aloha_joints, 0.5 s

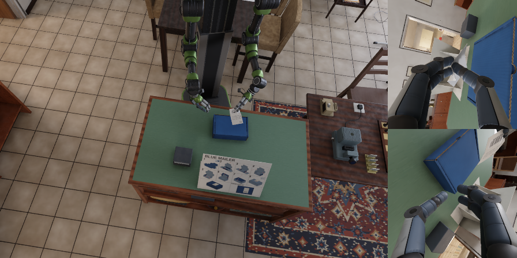R joints 7 -12 114 5 -97 -55, 453 -173 182, 48 54 -69, 45 52 72, 17, tips 0 -17 146, 12 17 147, -12 17 147. L joints -2 -14 100 40 -66 -52, 488 37 200, 64 -76 -14, -24 -3 -97, 0, tips 0 6 144, 12 -5 146, -12 -4 146. Torso joints 789. Base. Camera 1313 -504 1797, -41 12 -90, 19 98 5
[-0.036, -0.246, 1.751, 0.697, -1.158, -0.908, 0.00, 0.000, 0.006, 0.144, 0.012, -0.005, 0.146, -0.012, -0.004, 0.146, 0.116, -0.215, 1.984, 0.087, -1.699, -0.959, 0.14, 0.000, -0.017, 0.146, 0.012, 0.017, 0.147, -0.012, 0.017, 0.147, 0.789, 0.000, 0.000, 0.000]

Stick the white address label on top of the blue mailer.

[-0.040, -0.021, 1.432, 0.837, -1.291, -1.106, 0.00, 0.000, -0.003, 0.141, 0.012, 0.002, 0.142, -0.012, 0.005, 0.142, 0.117, -0.216, 1.986, 0.087, -1.699, -0.959, 0.05, 0.000, -0.012, 0.145, 0.012, 0.010, 0.146, -0.012, 0.012, 0.146, 0.789, 0.000, 0.000, 0.000]
